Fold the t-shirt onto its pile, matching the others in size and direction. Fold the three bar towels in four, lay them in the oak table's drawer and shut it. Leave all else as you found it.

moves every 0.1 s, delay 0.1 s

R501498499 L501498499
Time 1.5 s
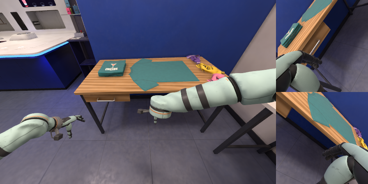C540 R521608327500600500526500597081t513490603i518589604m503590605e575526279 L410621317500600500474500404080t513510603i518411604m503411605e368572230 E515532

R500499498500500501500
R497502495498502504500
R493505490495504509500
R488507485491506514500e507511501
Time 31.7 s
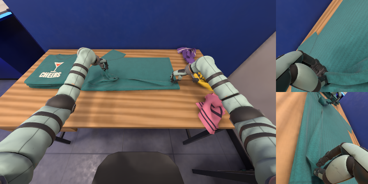C553 R561620358500600500414500551000t515537602i518550606m500546605e600584278 L440619386500600500474500403000t514461601i519453605m507454604e425582291 E500545

R500502499500499500500 L499507500
hold
hold
hold
hold
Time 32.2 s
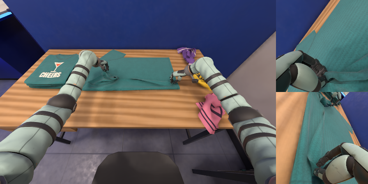C553 R561621358500600500413500550000t515537602i518550606m500546605e599584278 L439621386500600500474500403000t514461601i519453605m507454604e425582291 E500545

hold
L500497498
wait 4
R500498500t503529482i498472485m504488493 L500498500t504474484i497524488m497510495
R500498502t500516493i499482493m503494497 L500498501t502488494i498514494m497506497
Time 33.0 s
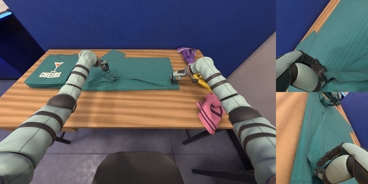C553 R561621358500600500413500550000t515537602i518550606m501546605e599584278 L440621386500600500474500403000t514461601i519453605m507454604e425581291 E500545

R499498504500502500500t498496501i500497498m502503499 L500498502t500506502i499500499m498497500
R499498506500504500500t497492502i500500499m498503500 L500497504t500510503i499497500m499496501
R500498507500505500500t497485502i499507499m499509500 L500496505t499518503i498490500m500489501
R501497508500504500500t497490502i499504500m500504501 L500496506t499514503i498494500m500494501
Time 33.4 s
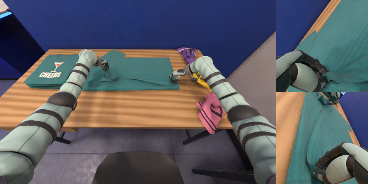C553 R561621361500600500415500553004t514532603i518549605m503549605e598583280 L440620388500600500474500403002t513466603i518451605m504451605e427578293 E500545

R501497510501504500500t499490501i500507500m500507500 L500495507t500511501i499492500m500492500
R500496511501505499500t500498500i500502500m500501500 L500493507t500502500i500498500m500498500
R500493512500505499500t500494500i500507501m500507500 L500490506t500505500i501494500m500494500
R501489514500505500500t500499500i500502500m500501500 L500485504t500501500i501498500m500498500
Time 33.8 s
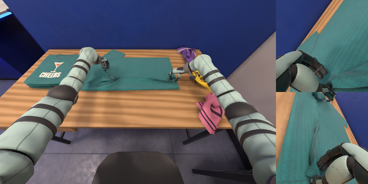C553 R562620366500600500419500559021t512522605i518555605m503556605e595581283 L440619392500600500474500403022t513478604i517444605m504444605e430570297 E500545

R501480513500504500500t500494500i500506500m500506500 L500476500t500507500i500493500m500493500
R501470510501504500500t500499500i500501500m500501500 L500469495t500502500i500498500m500498500
R502463507501506500500t500494500i500506500m500506500 L499466490t500507500i500493500m500493500
R502461505500507500500t500493500i500506500m500507500 L499465487
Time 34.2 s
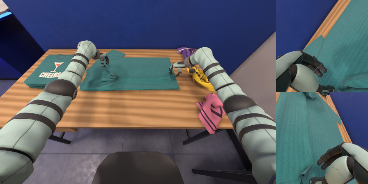C553 R562611372500600500423500564029t512519605i518560605m503560605e594574287 L440608393500600500474500403031t512483605i518438605m504438605e428570297 E500545

R501464502500506500500i500506500m500506500 L500469488t500505500
R501471499500504500500 L500476490
R501482499 L500486493
R500493499500501500500
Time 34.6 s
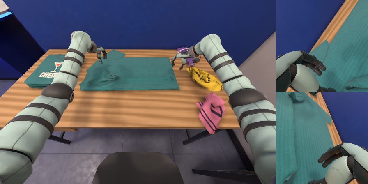C553 R563597373500600500429500570042t512512605i518566605m503566606e595569289 L440597389500600501474500403041t512487605i518434605m504434605e425571296 E500545

hold
L500498499
hold
hold
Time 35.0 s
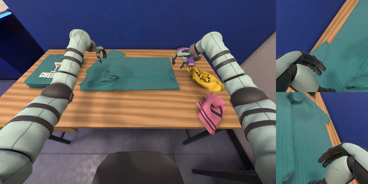C553 R563597373500600500429500571042t512512605i518566605m503566606e595569289 L440596389500600500474500403041t512488605i518434605m504434605e425571296 E500545

hold
R499497498 L500497498
Re499504503 Le501502503
Re501507504 Le500507504
R500498499e502509505 L499498498e499511506
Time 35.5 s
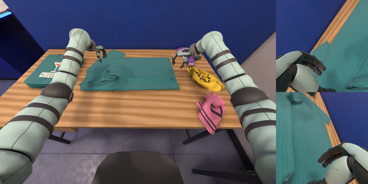C554 R563595372500600500429500571042t512512605i518566605m503566606e596569289 L440595388500600500474500403041t512488605i518434605m504434605e425572296 E500545

Re503510506 L500496499e499512507
Re504512507 Le498515508
R500496499501500500500e505512508 Le498517509
Re505513509 L499496498e499517510
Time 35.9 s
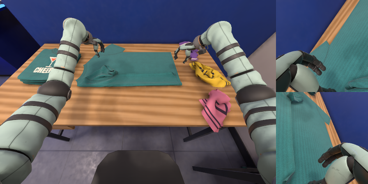C556 R563586368500600500429500571042t512512605i518566605m503566606e599565286 L440586383500600500474500403041t512488605i518434605m504434605e424570294 E500545

Re504513509 Le500517511
Re503513510 L500497498e500516512
Re503512510 Le500515512
R500498498e502511509 Le500514511
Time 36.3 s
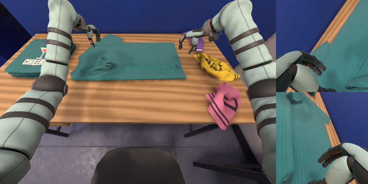C559 R563574362500600501429500571042t512512605i518566605m503566606e602560283 L440574377500600500474500403041t512488605i518434605m504434605e423567293 E500545

R499498498e501510509 L500498498e501512510
Re500508508 L500499498e501509509
R500500499e499507507 Le501507507
Re498505505 L499499499
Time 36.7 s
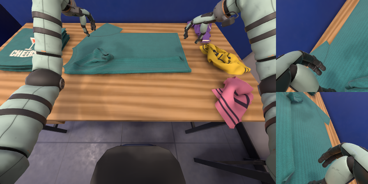C561 R563565357500600501429500571042t512512605i518566605m503566606e604554281 L440565372500600500474500403041t512488605i518434605m504434605e423563291 E500545

hold
L500499498
R499499498
hold
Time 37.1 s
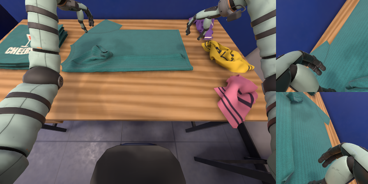C561 R563563356500600501429499571042t512512605i518566605m503566606e604553280 L440563371500600500474500403041t512488605i518434605m504434605e423562291 E500545

hold
hold
Le492496500
L500498498e480490498
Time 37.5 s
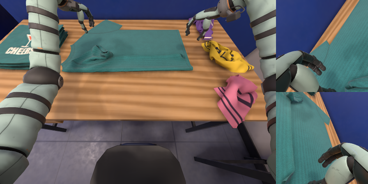C562 R563564356500600501429500571042t512512605i518566605m503566606e604553280 L440564372500600500474500403041t512488605i518434605m504434605e421561290 E500545

Le475485497
Le475481496
Le478479495
Le481477495
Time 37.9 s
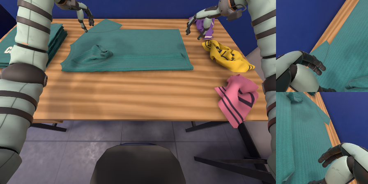C562 R563563356500600501429500571042t512512605i518566605m503566606e604553280 L440563371499600500475500403041t512488605i518434605m504434605e410553288 E500545

Le484476496
Le488479497
L499499499
hold
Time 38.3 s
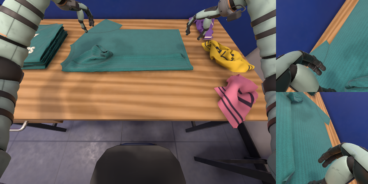C562 R563563356500600501429500571042t512512605i518566605m503566606e604553280 L440563371499600500475500403041t512488605i518434605m504434605e404545286 E500545

hold
hold
Re500495501
Re505487498
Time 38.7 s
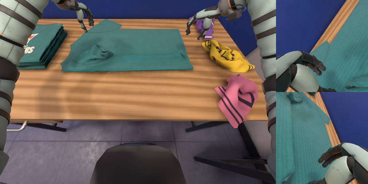C562 R563563356500600501429500571042t512512605i518566605m503566606e604552280 L440563371500600500474500403041t512488605i518434605m504434605e404545286 E500545

Re508481497
Re507480497
Re505483498
hold
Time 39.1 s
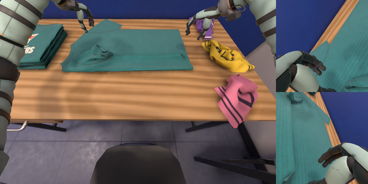C562 R563563356500600501429500571042t512512605i518566605m503566606e608544278 L440563371500600500474500403041t512488605i518434605m504434605e404545286 E500545

hold
hold
hold
E500497
E500483
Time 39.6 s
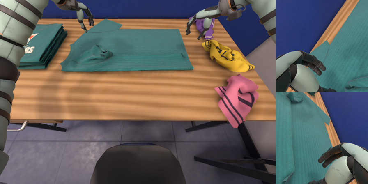C562 R563563356500600501429500571042t512512605i518566605m503566606e609543277 L440563371500600500474500403041t512488605i518434605m504434605e404545286 E500545

E500467
E500462
E500472
hold
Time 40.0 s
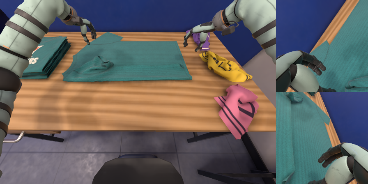C555 R563566354500600501429500571042t512512605i518566605m503566606e609546275 L440566369500600500474500403041t512488605i518434605m504434605e404548284 E500538

hold
hold
hold
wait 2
B502500500
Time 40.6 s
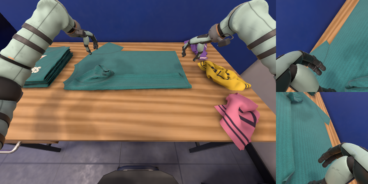C553 R563566353500600501429500571042t512512605i518566605m503566606e609546274 L440566368500600500474500403041t512488605i518434605m504434605e404549283 E500536

B508500500
B518500500
R500501502499500500500 B529500500
B539500500
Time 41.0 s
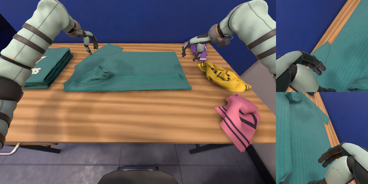C552 R563566354500600501429499571042t512512605i518566605m503566606e608547279 L440566369500600500474500403041t512488605i518434605m504434605e404549287 E500536

B546500499
B550500499
B552500500
B552499500
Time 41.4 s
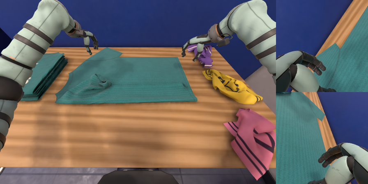C553 R563567353500600500429500571042t512512605i518566605m503566606e608546277 L440567369500600500474500403041t512488605i518434605m504434605e404549286 E500536

B548499499
B542500499
B533500500
B523500500
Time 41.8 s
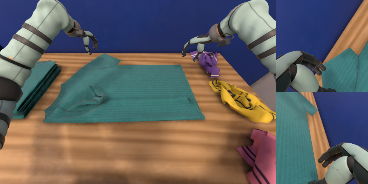C553 R563567352500600500429500571042t512512605i518566605m503566606e609546275 L440567368500600500474500403041t512488605i518434605m504434605e403548283 E500536

B512500500
hold
hold
hold
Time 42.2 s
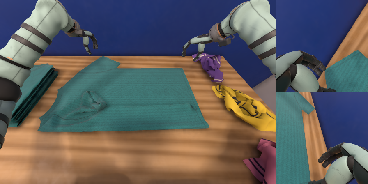C553 R563566352500600500429500571042t512512605i518566605m503566606e609546274 L440566368500600500474500403041t512488605i518434605m504434605e404549283 E500536

hold
hold
hold
hold
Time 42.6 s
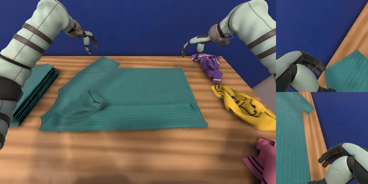C553 R563567353500600500429500571042t512512605i518566605m503566606e609546274 L440567368500600500474500403041t512488605i518434605m504434605e404549283 E500536

R500498498500501500500 L500498498
R500503500500504500500 L499503501
R500507502500508500500 L497508505500499500500
R501510504500512500500 L496511508500498500500
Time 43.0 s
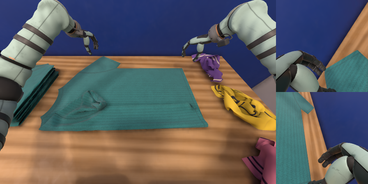C553 R563568354500600500432500574042t512512605i518566605m503566606e609547274 L439568369500600500475500403041t512488605i518434605m504434605e405550284 E500536

R501512504500514500500 L497512509500498500500
R501514504501515500500 L496513509500498500500
R501515505501516500500 L495514510501498500500
R501515505500517500500 L495516511501498500500
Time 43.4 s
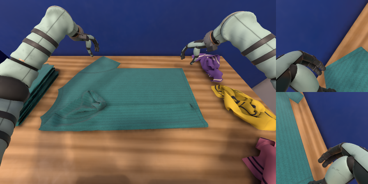C553 R564574356500600500450500587042t512512605i518566605m503566606e610549273 L437574374500600499478499403041t512488605i518434605m504434605e408551285 E500536

R501516505500518500500t501503500i500498500m500498500 L495517511500498500500
R501515505501518500500t501507499i500497499m500498499 L495516511500498500500
R501515505501517500500t500502500i500498500m500498500 L496515511501498501500
R501514505500516500500 L496513509501498501500
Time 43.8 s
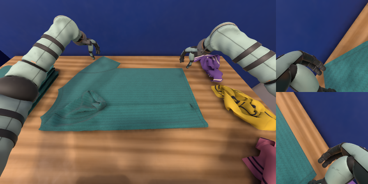C553 R564582359500600500475500597037t513515604i518564605m503565605e609551274 L435582380500600499480499402041t512488605i518434605m504434605e413553287 E500536

R501512504500514500500 L496512508501498500500
R500510503500512500500 L497510507501498500500
R500508502500510499500 L498508506
R500504501501506499500 L498504502
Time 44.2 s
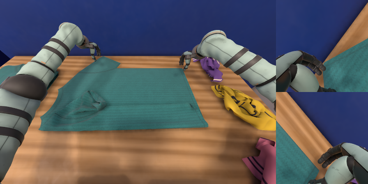C553 R565588361500600500496500600037t512514605i518564605m503564605e607553275 L434588384500600500483500401041t512488605i518434605m504434605e419553289 E500536

hold
R500498498500500500500
hold
hold
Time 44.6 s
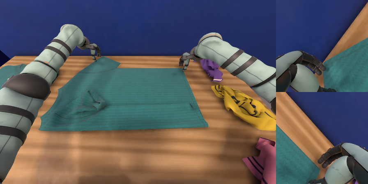C553 R565589361500600500499500600037t512514605i518564605m503564605e607553276 L433589385500600500483500401041t512488605i518434605m504434605e419553289 E500536

hold
hold
L501498497
hold
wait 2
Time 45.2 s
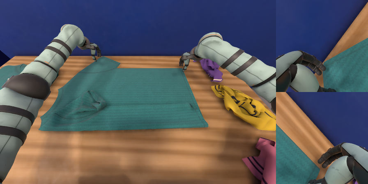C553 R565589361500600500499500600037t512514605i518564605m503564605e606553276 L434589385500600500483500401041t512488605i518434605m504434605e419553289 E500536

R499501499 L500500498
R499503499 L501503499
R500505499 L502505500
R500505499 L502505500
R500505499 L502505500
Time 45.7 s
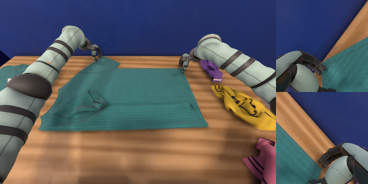C553 R565591361500600500499500600037t512514605i518564605m503564605e606554275 L434591386500600500483500401041t512488605i518434605m504434605e421553290 E500536

R500506499 L502505500
R499505499 L501504500
R499503499 L501503499
R500501499 L501502497
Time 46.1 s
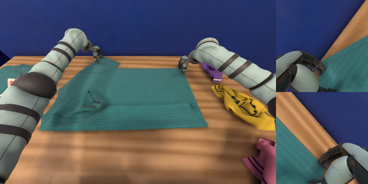C553 R565594362500600500499500600038t512514605i518564605m503564605e606556275 L435594387500600500483500401041t512488605i518434605m504434605e425553291 E500536

hold
hold
hold
R500500498t501505499i500496499m500498499 L500500496t501495500i500502500m500501500
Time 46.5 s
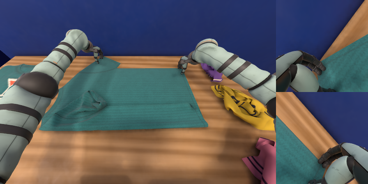C553 R565594362500600500499500600037t512514605i518564605m503564605e606556276 L435594387500600500483500401041t512488604i518434605m504434605e425553291 E500536

R500500497t502518496i500488498m500494498 L500500495t501485498i499508499m500504499
R500500496t503532489i499479494m501489496 L500500494t503471493i499518497m500509498
R499500496t504538483i499475491m501485496 L499500494t505460483i499526492m500515496
R499499497t503530485i499479492m501487497 L499500495t504465483i500524492m500515496
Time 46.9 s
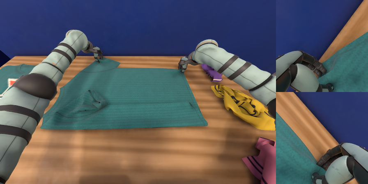C553 R565595361500600500499500600002t514537599i517549602m504554602e607556275 L435595386500600500483500401006t514464600i517449603m504442603e422554290 E500536

R500498496t503521489i500483493m500490498 L499499494t502481490m500512497
R500498495i501482493m500493499 L499498494t501486494i499513496m500506500
R500498496t505522488i503480492m500492498 L500498494t501489495i498512496
R500499496m500491497 L500499494t500490496i498512496
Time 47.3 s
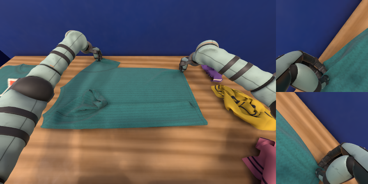C553 R565595359500600500499500600000t514538600i518550604m504548603e608556274 L435595385500600500483500401000t514461599i518449604m503450603e419556289 E500536

R499499496t503523487i499478490m500491497 L499499495t501491496i499512496m500504499
R500499495t504525484i500476488m500490496 L499499495
R500499495t504526484m501490496 L499499495t501487495i499514495m500505499
Rt504527483i499475487m501490495 L499499494t504477486i499522490m501509497
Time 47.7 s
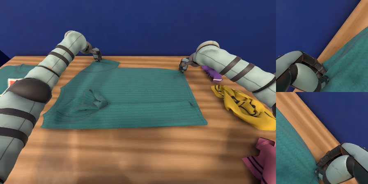C553 R565595358500600500499500600000t514539600i517549604m503546603e609556273 L434595384500600500483500401000t514461600i517450604m503451603e417557288 E500536

L500499494t504475484i499523488m501510496
Rt504527482i499474487m500489495 Lt504474483i499525488m501511495
Rt504528482i498474486 L499500497
Li498525487
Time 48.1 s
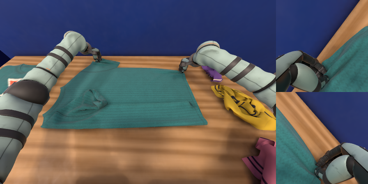C553 R565595358500600500499500600000t515539601i518549605m502544603e609556273 L434595383500600500483500401000t514460600i518450605m504452604e416558288 E500536

Rt504529481i498473485m502491495 Lt504473482i499526487m500511495
hold
hold
Rm500491495 Lt504472481i499527486m500511494
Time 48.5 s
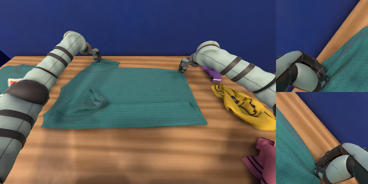C553 R565594358500600500499500600000t515539601i518549605m505543603e609556274 L434595383500600500483500401000t514460601i517450605m504453604e415558288 E500536

hold
Lm500511494
hold
L500499498
R500499498 L499497498
R500497498 L499493497
R500495498 L500489497m500512494
R500493497 L500487496
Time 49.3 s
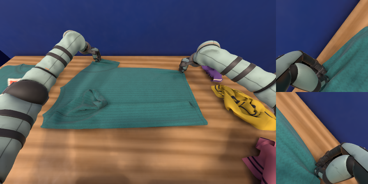C553 R565594357500600500499500600000t515539601i518549605m505544603e609555273 L434593382500600500483500401000t514461601i517450605m504453604e415557287 E500536

R500492496 L500486495500501500500
R500493496 L500487496i499527485
R500494497 L499489497t505471480
R500495498 L500491497
